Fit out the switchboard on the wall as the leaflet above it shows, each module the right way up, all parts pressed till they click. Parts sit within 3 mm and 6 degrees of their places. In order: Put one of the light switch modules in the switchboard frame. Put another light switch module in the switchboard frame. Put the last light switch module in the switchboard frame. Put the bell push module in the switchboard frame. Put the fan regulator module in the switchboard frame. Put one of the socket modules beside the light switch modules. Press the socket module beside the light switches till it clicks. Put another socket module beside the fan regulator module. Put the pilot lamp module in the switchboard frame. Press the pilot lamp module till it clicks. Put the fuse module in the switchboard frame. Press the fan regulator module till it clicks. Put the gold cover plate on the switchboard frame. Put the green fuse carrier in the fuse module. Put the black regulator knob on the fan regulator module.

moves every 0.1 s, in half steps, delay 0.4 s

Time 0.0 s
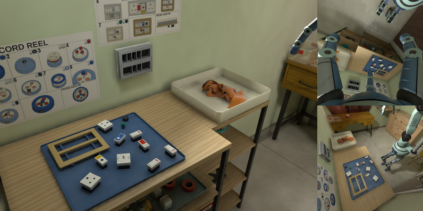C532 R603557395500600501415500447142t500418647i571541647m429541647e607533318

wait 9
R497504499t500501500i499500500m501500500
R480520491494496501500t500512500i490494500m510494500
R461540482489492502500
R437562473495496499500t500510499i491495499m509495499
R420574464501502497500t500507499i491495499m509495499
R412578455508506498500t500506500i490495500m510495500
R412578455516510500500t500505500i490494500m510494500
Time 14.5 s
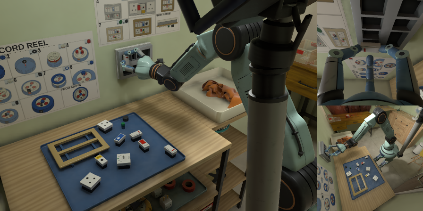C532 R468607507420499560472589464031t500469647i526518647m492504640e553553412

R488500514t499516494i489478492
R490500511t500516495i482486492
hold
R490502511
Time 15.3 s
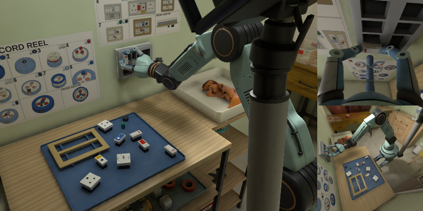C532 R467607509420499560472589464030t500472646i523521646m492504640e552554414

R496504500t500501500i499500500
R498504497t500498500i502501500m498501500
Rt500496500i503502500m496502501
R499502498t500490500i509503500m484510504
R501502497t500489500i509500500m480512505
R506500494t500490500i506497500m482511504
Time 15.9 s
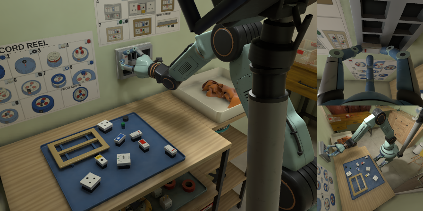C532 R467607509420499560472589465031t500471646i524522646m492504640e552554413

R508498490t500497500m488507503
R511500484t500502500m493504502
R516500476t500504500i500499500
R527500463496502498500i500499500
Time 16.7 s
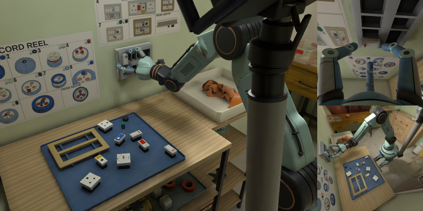C532 R469608505420499560472589464062t500459646i534521646m468519646e553552411

R559518392467514464500
R557524393464512463500
R556530396460512461500
R554538395455510457500
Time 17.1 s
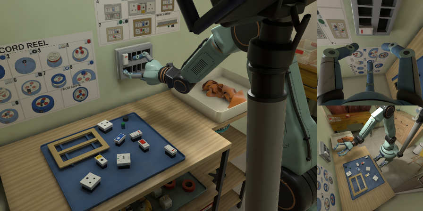C532 R480609489424516563480587455062t500461646i534520646m467519646e562541396

R553548391450508453500
R551562387444506450500
R545578384435502446500
R538596400433500443500
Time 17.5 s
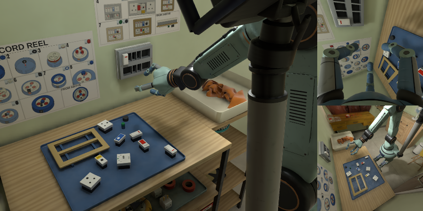C532 R493615466439550562496576435062t500461646i534520646m467520646e576532375

R531610420435500443500
R519598451450502456500
R509576476468502470500
R504540491485500486500
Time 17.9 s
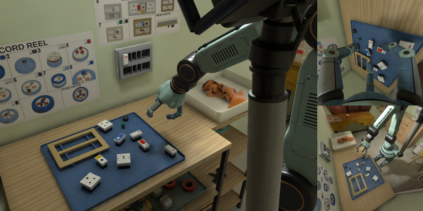C532 R506630442467587536514542410062t500461646i534520646m467520646e582531370

hold
hold
hold
hold
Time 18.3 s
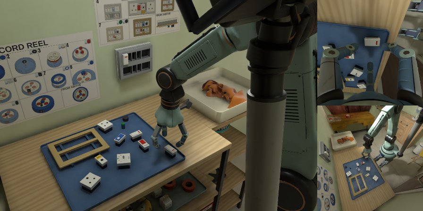C532 R511650429498600502520502402062t500461646i534520646m467520646e566536384

R499514498501498502500
R499524498
R499526498
R500522500
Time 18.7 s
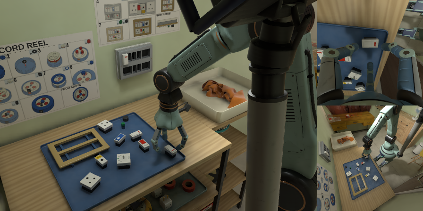C532 R511652429500600500520500402062t500461646i534520646m467520646e564537385

R500516500
R500510500
hold
hold
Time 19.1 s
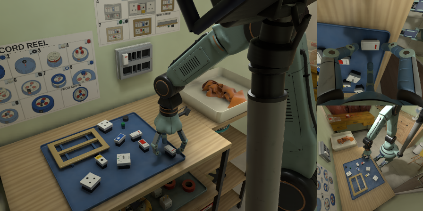C532 R511657428499600500521500402062t500461646i534520646m467520646e562537387

hold
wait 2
Rt500511500i490494500m510494500
hold
Rt500511500i490494500m510494500
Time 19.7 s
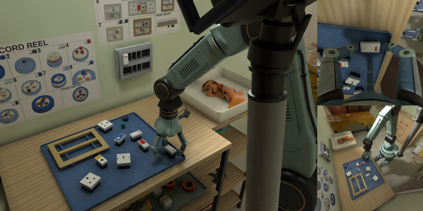C532 R511658428499600500521500402062t500461646i534520646m467520646e561538388

Rt500498500i501500500m510494500
Rm510494500
R500502500m511494500
Rt500508498i492494497m504498497
Rt500517495i481488493m511494492
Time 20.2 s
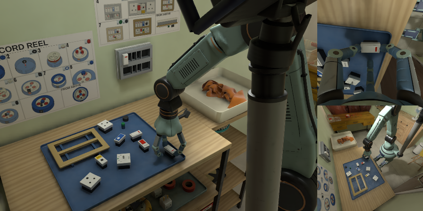C532 R511658428499600500521500402046t500468647i528518647m476514647e561538388

Rt500523492i473483487m517490486
Rt500523491i474480486m517490488
Rt500523491i478476486m510494493
Ri480475487m507496496
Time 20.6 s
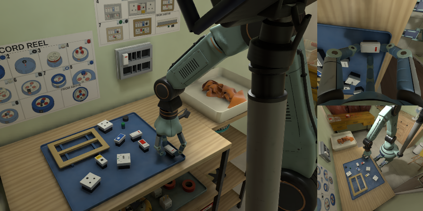C532 R511659428499600500521500402039t500467647i528517647m486508646e561538388

Rt500517494i487478492m501500500
Rt500516494i489477492
Ri489476492m501500500
R501484502503504505500t500517494i488476491
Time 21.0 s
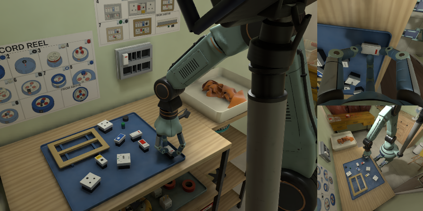C532 R511659428499600500521500402026t500470646i521521646m496502638e561538388

R499458505510508513500
R499436514517522520500t500518494i486475490m502500500
R498426527520544530500t500519492i486475489m502500499
R496430535518560538500t500520492i485474489
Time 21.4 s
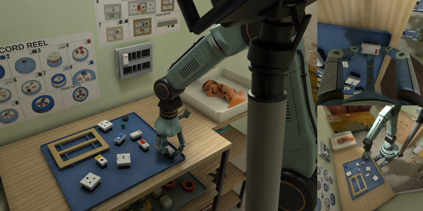C532 R511659428499600500521500402027t500470646i523520646m496503639e561538388

R493438542516564542500t500523491i483473487m504499498
R492446545511564542500t500525490i480472485m505498497
R492454545508564544500t500524490i480471485
R490458546504564545500
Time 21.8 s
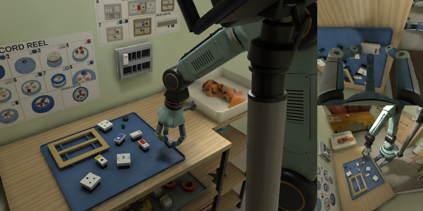C532 R511646432485598513502513401027t500469647i523519646m497503639e572533378

R489462548500562547500m503498498
R489468548499560549500
R492468552499560552500i481470485
R491470550494556552500
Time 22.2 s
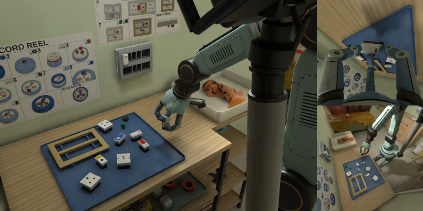C532 R508634442466588533451513414026t500469647i524518646m498502638e581531370

R489472551490554557500i481470484m502499499
R487474552490552560500
R486476550488546561500
R485478549486540562500i480470484m501500500
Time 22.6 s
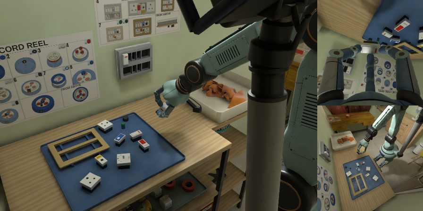C532 R506625453455573551417486446026t500469647i524518646m498502638e582531368

R482478555484540566500
R481478561484540570500
R478480565482538574500
R478480567483534576500
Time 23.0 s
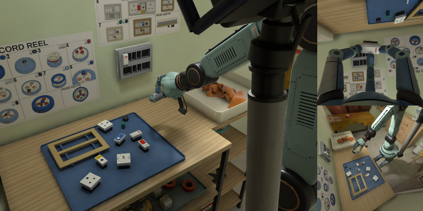C532 R502619465448557564418445482026t500469647i525517647m499502638e579532371

R473480572482530579500
R468482578483524580500
R459486588486518581500m499500500
R454490591489514574500
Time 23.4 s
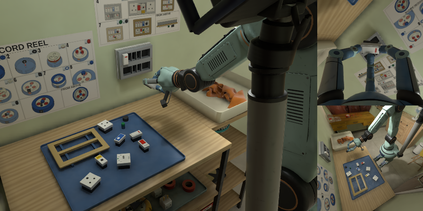C532 R498614478443537573456411511026t500469647i525517647m499502638e572534380

R458494574495506550500
R468498552500502528500
R483498529
R489500513i479472484m506495495
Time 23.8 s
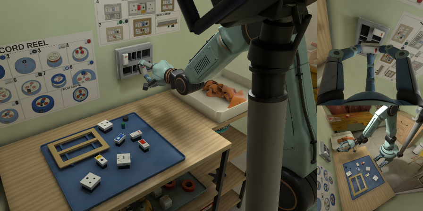C532 R490609495442513581517405528026t500469647i525517647m498502638e562540394

R494500506
Ri480471484m502500499
R497500502
hold
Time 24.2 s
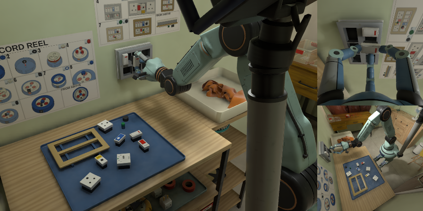C532 R483607508443500582541414529026t500469647i525518647m498502638e555548405

hold
hold
hold
hold
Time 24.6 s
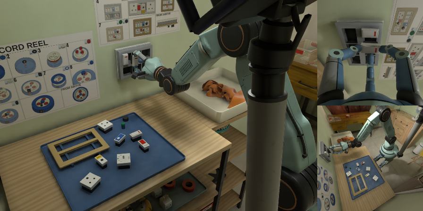C532 R482607509443500582541413529026t500469647i525518647m498502638e554548406

hold
R499500503505496497500
R497500507509494492500
R495500510
R492500514502498496500
R489500516
R489500516500500500500
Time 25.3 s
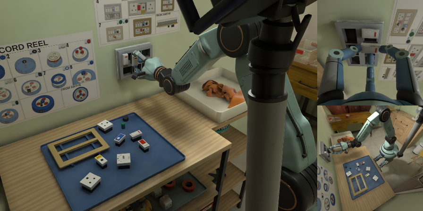C532 R482607509441499581539412527026t500469647i525518647m498502638e554549406

R491500512
R494500509
R494500509
R494500509
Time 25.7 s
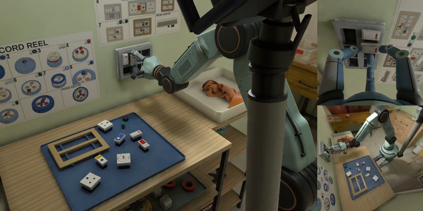C532 R480607512440499580536410526026t500469647i525518647m498502638e553550408

hold
R498500504
hold
hold
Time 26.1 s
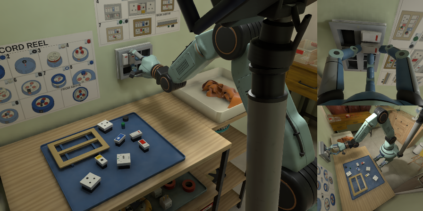C532 R478607514440499580536411526026t500469647i525518647m499502638e552551410

R495500508
R493500511
R491500512
R493500511
R489500513
R488500514
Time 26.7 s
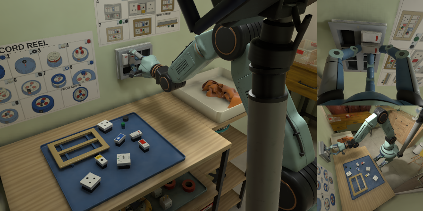C532 R478607515440499580536411526026t500469647i525518647m499502638e552552410

R488500514
R493500511i473481485m505496496
hold
hold
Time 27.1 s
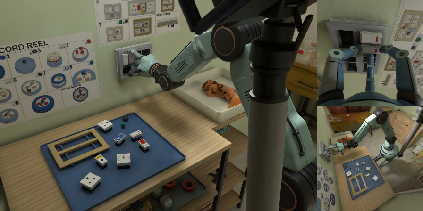C532 R477607516440499580536411526026t500469647i525518646m498502637e551553411

hold
hold
hold
R497500507t500512496i487489494m503497498
R499500503t500499500i499500500m501500500
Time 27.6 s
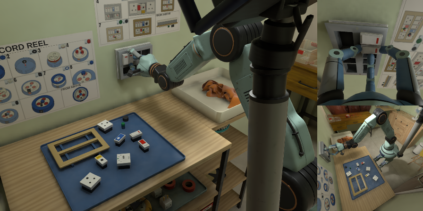C532 R476607517440499580536410526026t500470646i524519646m498503637e551553412

R501500502t500498500i502501500m498501500
R503500501t500496500i503501500m496502501
R502500499t500490500i509503500m482510505
R502500496t500489500i511502500m475513507
R505498492t500495500i507500500m477512507
R508498490t500501500i501498500m484508504
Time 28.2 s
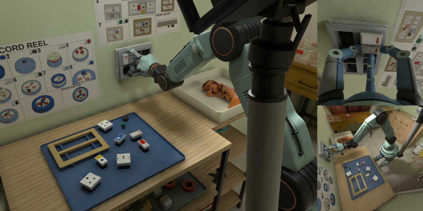C532 R476607517440499580536410526029t500468646i525520646m499503637e551553411

R512500486m491505502
R516502476m495503501
R524504458492500498500m497501501
R529508436482498497500i500499500
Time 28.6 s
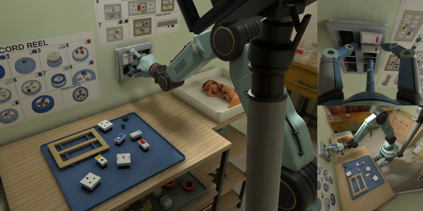C532 R477607516440499580536411526058t500458646i535522646m477514644e551553411

R526518407460496496500
R518532386434496495500m499500500
R504544379421500494500
R493554383417506490500
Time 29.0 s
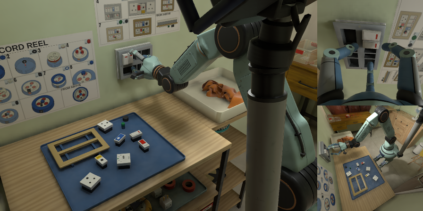C532 R481608510440502580536411528061t500461647i534520646m468519646e554549407

R486560396418512484500
R484562412427516479500
R480566421436520475500
R481572430445522470500
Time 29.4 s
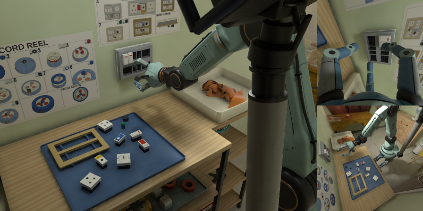C532 R485615487439535571533429563062t500461646i534520646m466519647e563538390

R484580442454522467500
R483584452462518467500
R488570472475510478500
R494552487486504488500
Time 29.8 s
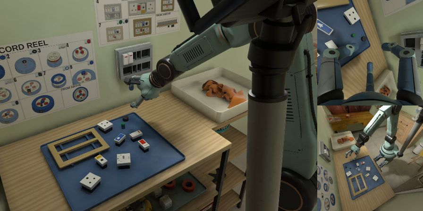C532 R482630467454575547535466587062t500461646i534520646m466519647e564537387

R500526496494502494500
hold
R500500500
hold
